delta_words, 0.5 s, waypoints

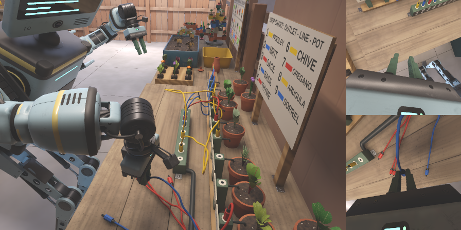R -68 442 429, 0 98 21, -34 20 -92, 14. L -154 305 1174, 35 89 -29, -64 1 -77, 27. Base. Camera 1370, 1 50 86, 100 -2 0

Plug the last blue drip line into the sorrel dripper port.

R right 58 up 66 away 9 tipnear 13 ccw 6 tipright 30 close 14 L right 0 B500500500
